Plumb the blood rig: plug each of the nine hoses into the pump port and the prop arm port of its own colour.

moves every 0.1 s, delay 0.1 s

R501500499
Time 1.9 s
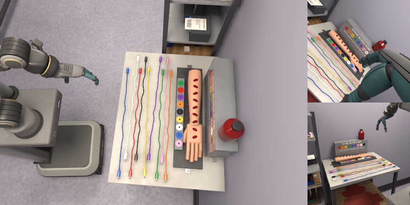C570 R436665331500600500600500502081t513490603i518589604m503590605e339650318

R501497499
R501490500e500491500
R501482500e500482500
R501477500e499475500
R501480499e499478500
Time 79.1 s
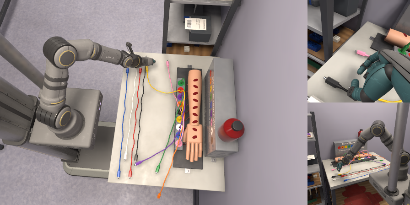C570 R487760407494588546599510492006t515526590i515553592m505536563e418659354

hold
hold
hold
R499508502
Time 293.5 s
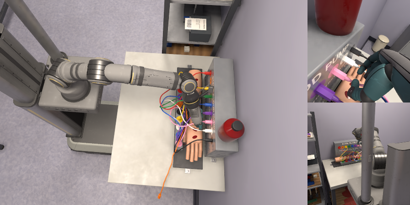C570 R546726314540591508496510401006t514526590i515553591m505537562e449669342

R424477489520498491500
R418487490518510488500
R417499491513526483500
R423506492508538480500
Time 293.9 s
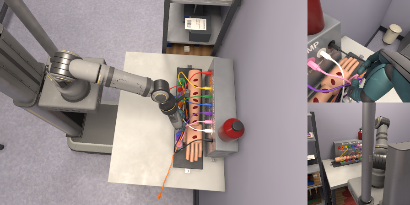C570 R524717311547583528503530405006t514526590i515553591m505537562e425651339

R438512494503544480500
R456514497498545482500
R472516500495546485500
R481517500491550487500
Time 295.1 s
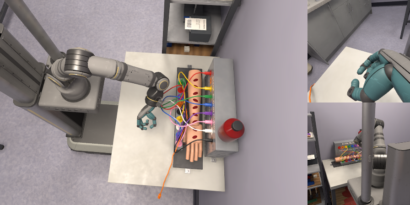C570 R491733305524562425405530495006t514526590i515553591m505537562e438658342

R500530486548526489500e492524453
R504530486551517480500e477523445
R506529485550511473500e463528437
R506528485549506468500e451538431
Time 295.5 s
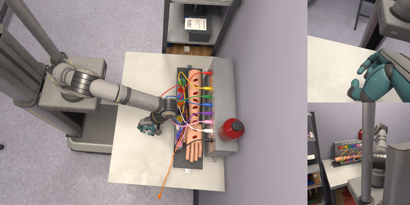C570 R489744303507591460413526543006t514526590i515553591m505537562e439667327

R505524486544504466500e446547434
R505519487538502467500e449552446
R504513490527501474500e459546463
R503507494516500483500
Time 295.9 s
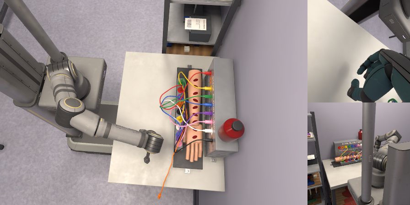C570 R492753300540591507427527562006t514526590i515553591m505537562e423681306

hold
hold
hold
hold
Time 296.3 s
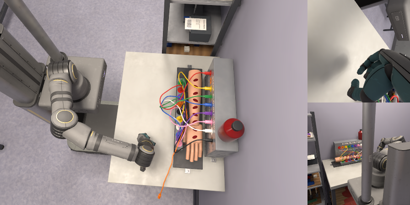C570 R493755299553583520431528566006t514526590i515553591m505537562e417689301

hold
hold
R500501501
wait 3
R500500500
B501494500
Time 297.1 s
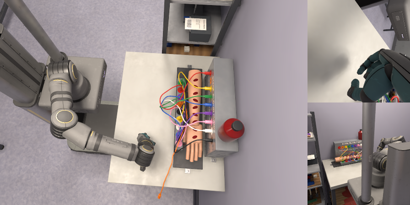C570 R493755299553583520431528566006t514526590i515553591m505537562e417689301

B501483501
B501469501
B500457501
B501446501
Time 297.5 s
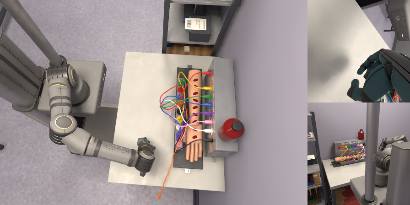C570 R493755292553583519431529566006t514526590i515553591m505537562e417689295

B501438501
B502432501
B502431501
B502432501
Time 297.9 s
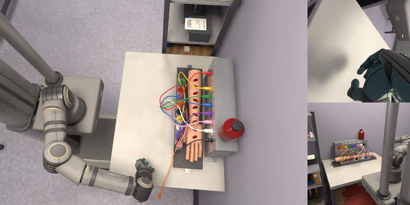C570 R491755267553583520430529566006t514526590i515553591m505537562e415689272

B501436501
B501443501
B501453501
B501465501
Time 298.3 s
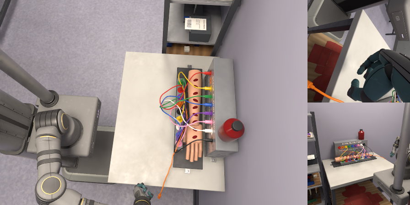C570 R490755242553583520430528566006t514526590i515553591m505537562e414689246

B500478501
hold
hold
hold
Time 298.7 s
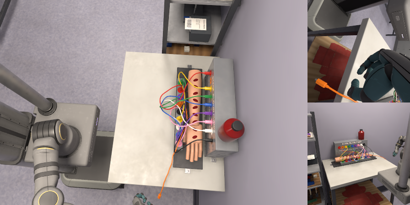C570 R490755235553583520430528566006t514526590i515553591m505537562e414689236

hold
hold
hold
hold
R507514501502500499500e505517497
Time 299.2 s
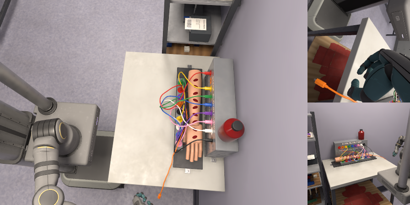C570 R490755235553583520430528566006t514526590i515553591m505537562e414689236

R513528501504500499500e511530497
R520542502506500498500
R523545503506500499500
R523542506505501499500
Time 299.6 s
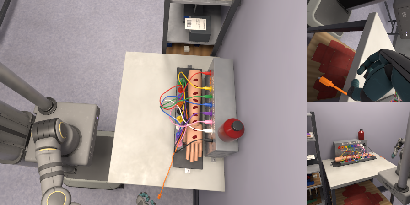C570 R494764235554581524430526567006t514526590i515553591m505537562e417697235

R521535508
R514523506
hold
R502503501
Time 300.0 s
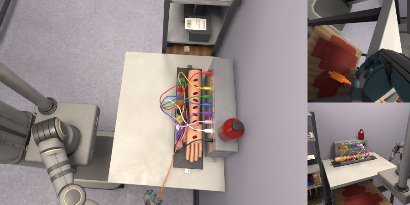C570 R500775238554580527431524568006t514526590i515553591m505537562e425707238

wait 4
R500499500
R500498500
hold
hold
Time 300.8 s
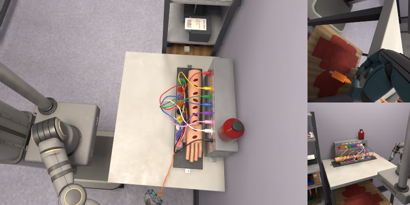C570 R501775238554580526431524568006t514526590i515553591m505537562e426707238

hold
hold
R506508502502499499500
R510516505504499498500
R513520507505499498500e514526510
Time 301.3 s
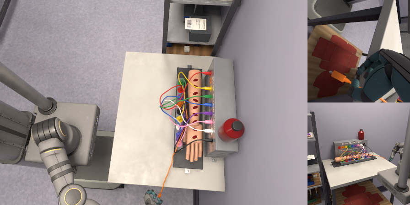C570 R501775238554580527431524568006t514526590i515553591m505537562e426707238

R511518507
R507511505
hold
hold
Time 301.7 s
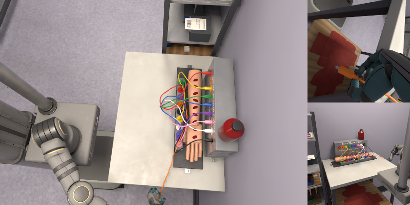C570 R505781240556577531431522569006t514526590i515553591m505537562e431715241

R501500500
hold
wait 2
Rt500504500i500495500
hold
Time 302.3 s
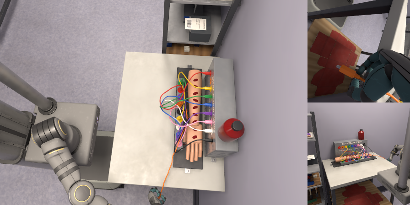C570 R505782240556577530431523569006t514526590i515553591m505537562e431715242

Rt500504500
Rt500503500i501495500
Ri501495500
Rt500499499i500499499
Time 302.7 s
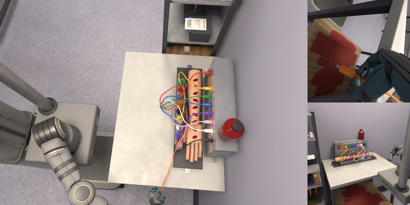C570 R505782240556577530431523569000t514530591i515548592m505537562e431715242

Rt501505497i501494496m500500499
Rt502510495i502490494m500500497
R497493499499499500500t501512494i502489494
R493482496498497501500t501511495m500500497
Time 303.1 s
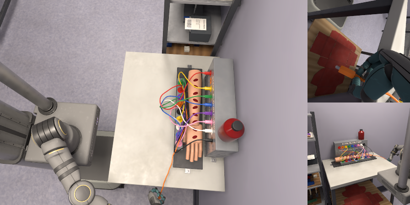C570 R505782240556577530431523569000t515531590i516546591m505537561e431715242

R491466497495491504500m500500497
R492452502489483507500
R497440511482473510500m500500497
R501432522475464511500
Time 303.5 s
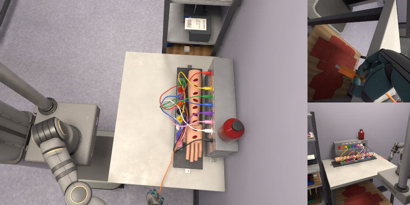C570 R502773239551581531425524562000t515531590i516545591m505537557e430709241

R505428531470457510500
R508428538468453508500m500500498
R511431544469451504500
R513436548470450501500
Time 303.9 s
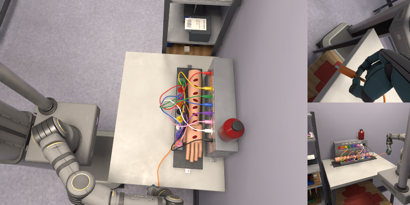C570 R503751247529593521405526515000t515531590i516545591m505537555e438691249

R514441552473449497500m500501499e505448541
R516446556475448494500e498452539
R518451560478447490500e493456535
R521456563481447487500e489464528
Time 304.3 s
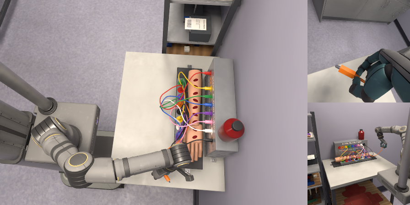C570 R507731263523597504415522452000t515531590i516545591m505537553e441674262

R522463561485451485500
R521471554489457485500
R516480540494468488500
R510489523497481493500
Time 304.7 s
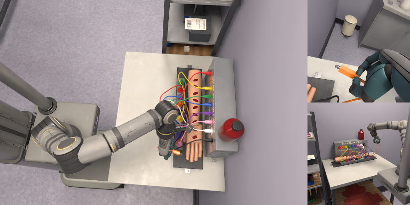C570 R515718283537593502459518410000t514531590i516545591m505538553e437663271

hold
hold
hold
hold
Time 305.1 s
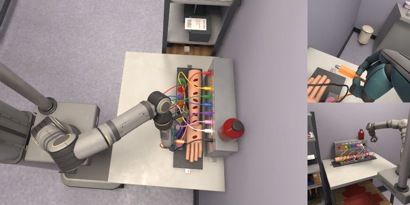C570 R517715289542591506476517404000t514531590i516545591m505538553e435661272

hold
hold
R500500498
hold
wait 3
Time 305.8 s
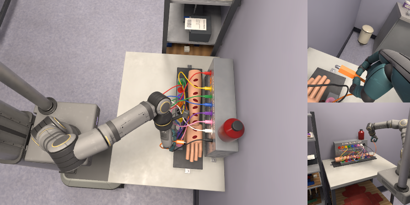C570 R517715289542591506476517405000t514531590i516545591m505538553e435661271

B500503500
B500513500
B500527500
R500500503 B500541499
B500552499
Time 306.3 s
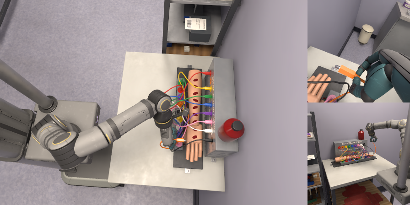C570 R518715293542591506476518405000t514531590i516545591m505538553e436661276

B501561499
B501566499
B501568499
B500566499
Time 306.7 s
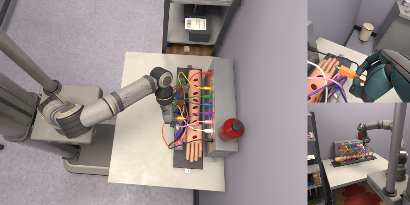C570 R519715316542591506475517405000t514531590i516545591m505538553e437661299

B500561499
B500552499
B500540499
B500526499
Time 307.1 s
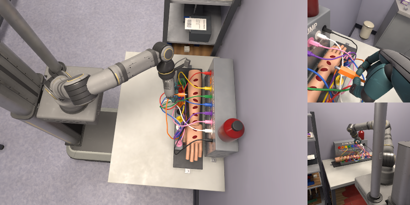C570 R521715341542591505475517405000t514531590i516545591m505538553e439661323

hold
hold
hold
hold
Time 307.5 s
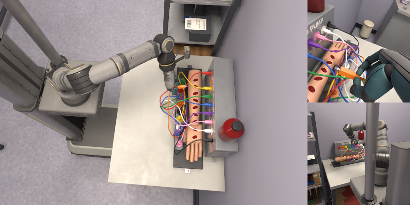C570 R522715346542591505475517405000t513531590i516545591m505538553e440661329

hold
hold
hold
R512499503500500499500
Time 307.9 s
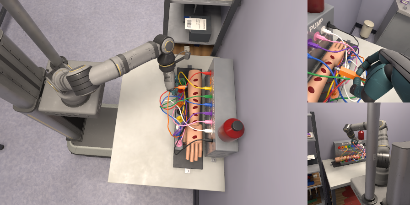C570 R522715346542591505475517405000t513531590i516545591m505538553e440661329

R524499507500500498500
R536499511499500497500
R540500512499500497500
R540500512499500497500
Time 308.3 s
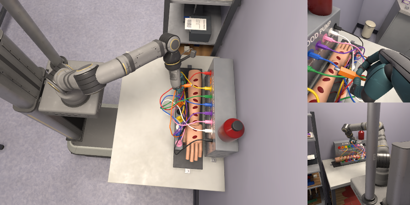C570 R530715349543590505475517405000t513531590i516545591m505538553e444664332

R537500511499500497500
R526499507
R513499503
hold
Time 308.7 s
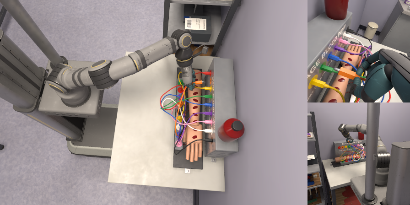C570 R541715352546589504476517405000t513531590i516545591m505538553e453671340

hold
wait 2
R500500500
R501501501501500499500
R502503503
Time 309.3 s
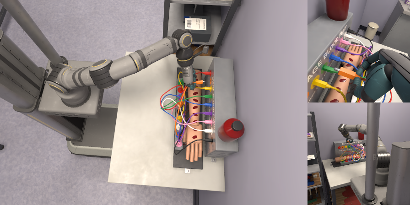C570 R541715352546589504476517404000t513531590i516545591m505538553e454672341

R502504504501501499500
R502505505501501499500
R502505505501501499500
R502505504501501499500
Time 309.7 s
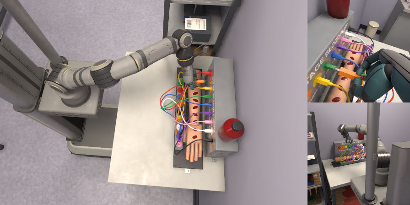C570 R542716354547588505475518405000t513531590i516545591m505538553e454672341

R502505504501501499500
R502505504501502499500
R502505505
R502505505501501499500
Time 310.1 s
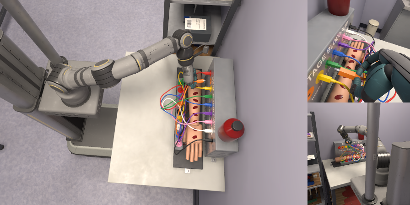C570 R543718355548587505474520405000t513531590i516545591m505538553e455673342

R502505505501501499500
R502504504502501499500
R502504504
R502505504501501499500
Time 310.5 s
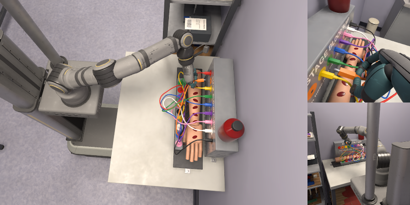C570 R543720357549587505473521406000t513531590i516545591m505538553e456674343

R502505504501502499500
R502505505
R503505505501502499500
R502505505501501499500
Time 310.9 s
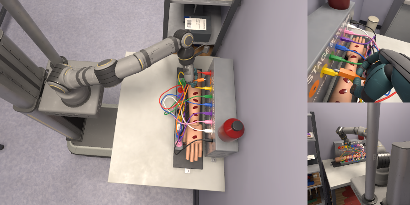C570 R544721358550586506472522407000t513531590i516545591m505538553e457675344

R502505504501501499500
R502505503501501499500
R502505504
R503505504501501499500
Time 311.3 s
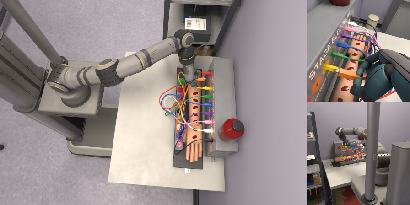C570 R545723360551586506471524407000t513531590i516545591m505538553e458677345

R503505504501501499500
R503505504
R502505504501501499500
R502505504501501499500
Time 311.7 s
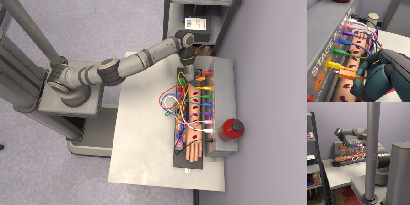C570 R546725361552585506470525408000t513531590i516545591m505538553e459678346

R502505504
R502505503501501500500
R502506503501501500500
R502506502
